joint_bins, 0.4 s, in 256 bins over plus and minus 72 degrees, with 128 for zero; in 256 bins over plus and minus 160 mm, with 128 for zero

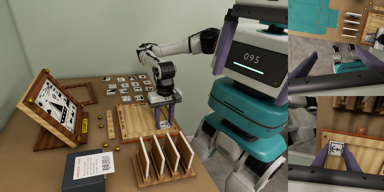R joints 62 48 -72 128 79 -98 3, 316 -172 890, -10 2 -100, 95 -29 -10, 47. L joints 144 27 -104 95 138 -99 65, 358 105 1237, 0 0 -100, 0 -100 0, 128. Torso joints 385. Base. Camera 708 260 1391, -46 -71 -53, -85 52 5

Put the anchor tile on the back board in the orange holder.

128 128 128 128 128 128 128 124 128 128 128 128 128 128 128 255 128 128 128 128
